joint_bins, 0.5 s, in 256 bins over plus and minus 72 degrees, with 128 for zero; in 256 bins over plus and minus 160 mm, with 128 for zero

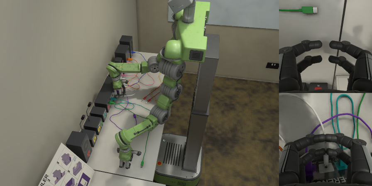R joints -15 13 27 55 145 133 57, 481 -25 892, -24 18 -95, 0 98 18, 0, tips 19 -5 129, 18 5 129, -18 8 131, -18 -7 132. L joints 61 -1 25 86 124 143 -26, 274 544 926, 0 0 -100, -1 100 0, 13, tips 19 15 130, 18 -15 131, -18 -15 130, -18 15 131. Torso joints 826. Base. Camera -31 1261 2249, 20 -69 -70, -97 -24 -4

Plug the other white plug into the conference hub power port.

126 115 135 138 125 134 127 0 128 128 128 128 128 128 128 128 128 128 128 128 128 128 128 128 128 128 127 27 128 128 128 128 128 128 128 128 128 128 128 128 128 129 128 128
